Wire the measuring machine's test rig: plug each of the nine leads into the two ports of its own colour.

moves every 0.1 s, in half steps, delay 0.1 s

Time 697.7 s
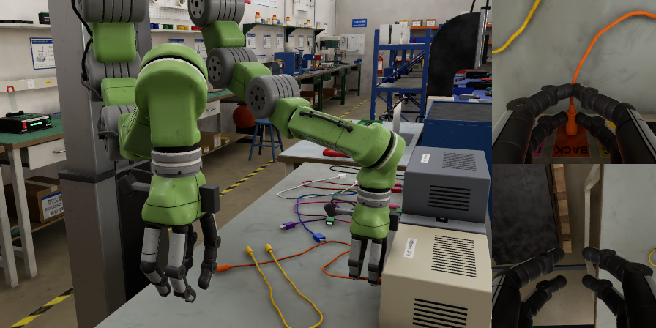C514 R480572385500600500542500591019t519483646i518517647m482517647r482483647e450534452 L558607454497600502543500590000t519502646i518493645m482487645r482508644e516527514

hold
hold
hold
R519502513500490500500t500497500i500503500m500503500r500497500 Lt500471480i500539471m500539474r500463474
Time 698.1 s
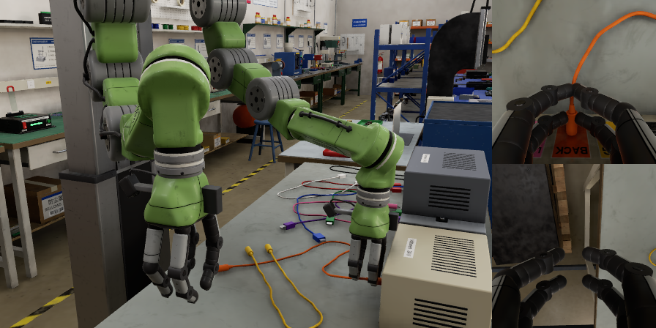C514 R480572385500600500542500591019t519483646i518517647m482517647r482483647e450534452 L558607454497600501543500590000t519502646i518493645m482487645r482508644e515527515

R543508526500478500500e507496510 L501498502t500481487i500529481m500531483r500472483
R562514539500468500500e509490515 Lt500500496i500507495m500511495r500492496e502500499
R572516546500464500500e511492515 L501498502t500514501i500490501m500496501r500508502
R578516550500460500500 Lt499516501i500486502m500494501r500511502
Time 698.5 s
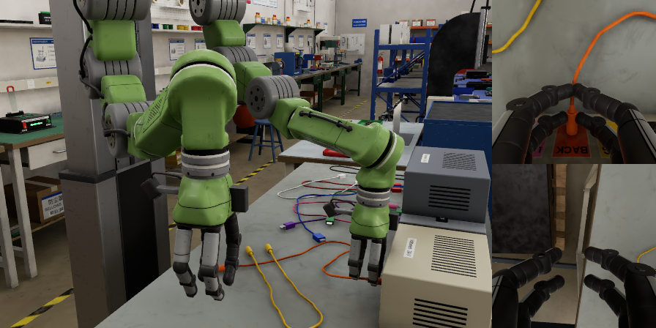C514 R490574391500600500526500597024t519480646i518520647m482520647r482480647e451533454 L558607454497600501543500590000t519505645i518494644m482486646r482510645e516527515

R578514550499460498500 L499496503m500494501r500511502
R577516552499460498500 L495480504t500506500i500493501r500507501
R571516557499460498500 L492454506t500501500m500499500r500502500
R562516566502460499500 L493428512r500499500
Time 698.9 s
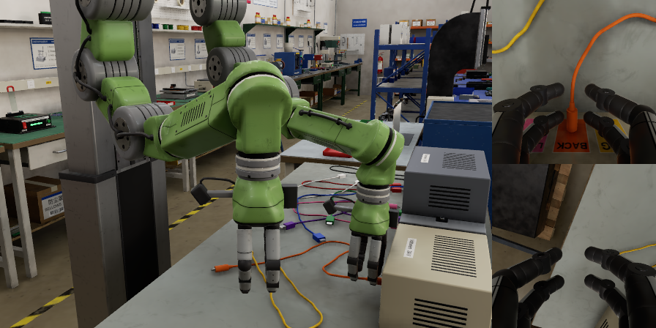C514 R506578401499600500498500600025t519480646i518520647m482520647r482480647e455534456 L558604454497600501543500590022t518519646i518481647m482481646r482520647e515527515

R552516573501460497500 L497418526
R548516579501460497500 L507434558
R547516582499460498500 L518462591500498500500
R545516583500460500500 L522480609
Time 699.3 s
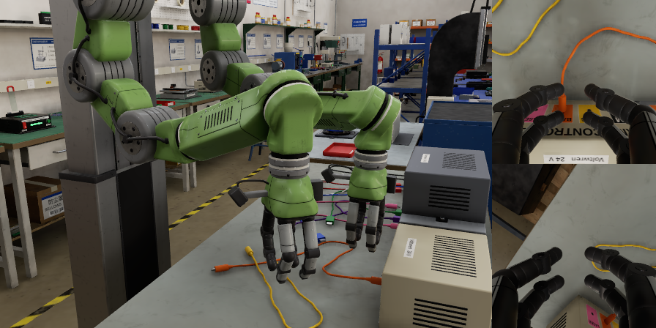C514 R516581413500600500473500596025t519480646i518520647m482520647r482480647e456537459 L558591459498600501543500590022t518519646i518481646m482481646r482519647e512526521

R545516583502460499500 L524484612
R541518583502460499500 L524484612
R534516583500460500500 L524484612
R527516587502460499500 L524484612
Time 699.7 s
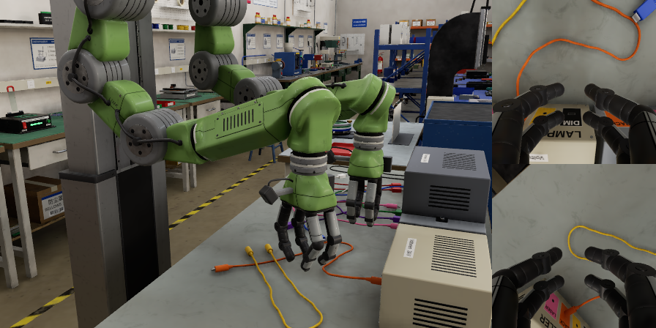C514 R526585432499600500443500582025t519480646i518520647m482520647r482480647e457539463 L563587484498600500542501591022t518519646i518481646m482481646r482519647e508529535

R522516589502460499500e500502509 L524484612502500499500e483514550
R517516589502460499500 L523484611
R515516590501460497500 L522484613
R504516589501460497500 L524484612
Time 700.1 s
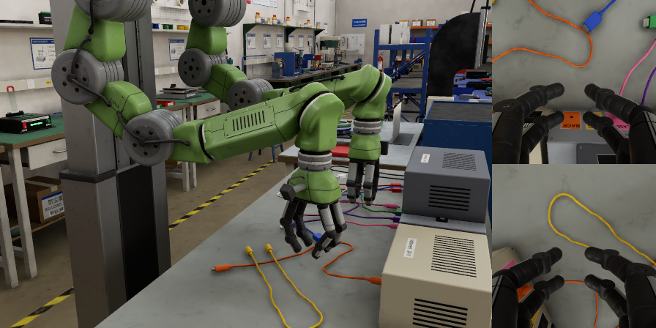C514 R531589451499600500422500563025t519480646i518520647m482520647r482480647e457540466 L568583507499600500542501591022t518519646i518481646m482481646r482519647e504531546

R489516589500460500500 L523484611
R477514588502460499500 L522484609502500499500
R467514586502460499500 L521484612
R464516583503462501500 L521484612
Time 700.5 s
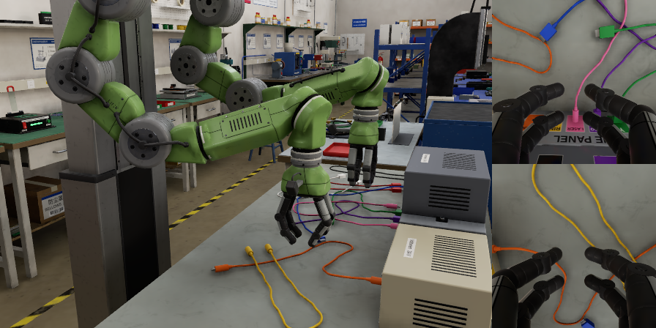C514 R529592469500600499407500538025t519480646i518520647m482520647r482480647e453541470 L573580529499600500542501591022t518519646i518481646m482481646r482519647e502531553

R463516586501460502500 L521482612
R465514587502460499500 L516484610502500499500
R465514587502460499500 L507484609
R465514585503462501500 L494484611
